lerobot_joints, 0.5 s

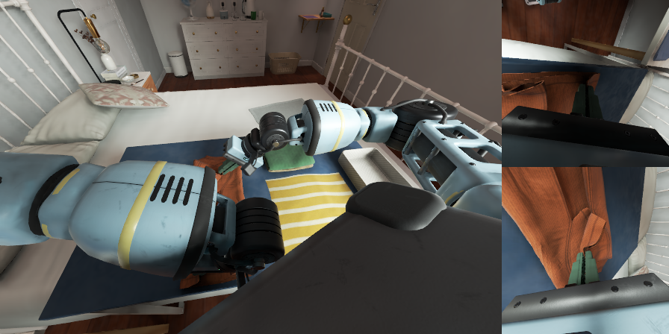R joints 107 56 -87 115 -105 42 -92, 540 -145 832, 38 57 -73, 30 67 68, 3. L joints 135 -11 -110 113 -82 98 -84, 321 13 828, 22 51 -83, 34 76 55, 3. Torso joints 336. Base. Head -31 49. Camera 204 -41 1233, 56 -34 -75, -52 -85 0
{"right_j1.pos": 107.4, "right_j2.pos": 56.1, "right_j3.pos": -87.2, "right_j4.pos": 115.2, "right_j5.pos": -104.6, "right_j6.pos": 42.1, "right_j7.pos": -92.1, "right_grip.pos": 3, "left_j1.pos": 135.1, "left_j2.pos": -10.9, "left_j3.pos": -109.8, "left_j4.pos": 113.3, "left_j5.pos": -82.3, "left_j6.pos": 97.9, "left_j7.pos": -83.5, "left_grip.pos": 3, "t1.pos": 335.6, "forward.pos": 0.0, "left.pos": 0.0, "turn_left.pos": 0.0, "pan.pos": -31.5, "tilt.pos": 48.7}

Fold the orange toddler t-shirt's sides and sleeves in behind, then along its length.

{"right_j1.pos": 109.9, "right_j2.pos": 56.8, "right_j3.pos": -86.8, "right_j4.pos": 116.0, "right_j5.pos": -101.7, "right_j6.pos": 46.9, "right_j7.pos": -92.6, "right_grip.pos": 28, "left_j1.pos": 135.5, "left_j2.pos": -7.7, "left_j3.pos": -106.8, "left_j4.pos": 115.1, "left_j5.pos": -82.1, "left_j6.pos": 96.1, "left_j7.pos": -84.0, "left_grip.pos": 27, "t1.pos": 335.6, "forward.pos": -0.1, "left.pos": 0.2, "turn_left.pos": 0.0, "pan.pos": -31.3, "tilt.pos": 48.6}
